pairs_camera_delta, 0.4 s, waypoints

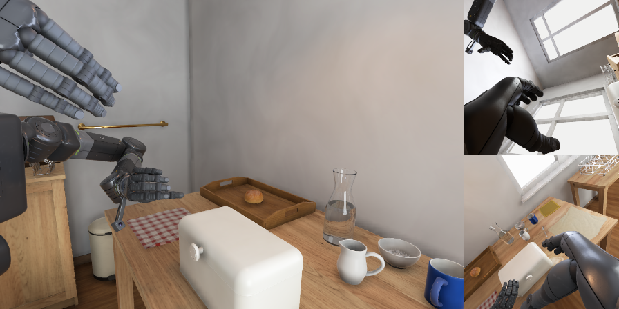R -190 -89 305, 13 36 93, 93 29 -24, 96, tips 15 -12 123, 21 106 124, 4 106 125, -13 107 122, -28 104 102. L -137 89 599, 99 3 -15, 14 19 97, 78, tips 15 0 125, 21 -94 126, 4 -94 125, -12 -94 122, -28 -96 107. Camera 478, 2 -98 -20

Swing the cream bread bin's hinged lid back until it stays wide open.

R: position x=+0 y=+0 z=+0 rotation rx=+0.0 ry=+0.0 rz=+0.0 | L: position x=-4 y=+36 z=-9 rotation rx=-29.2 ry=-14.0 rz=+13.1 grip=+1 thumb thumb_x=+0 thumb_y=+0 thumb_z=+0 index index_x=+0 index_y=+0 index_z=+0 middle middle_x=+0 middle_y=+0 middle_z=+0 ring ring_x=+0 ring_y=+0 ring_z=+0 little little_x=+0 little_y=+0 little_z=-1
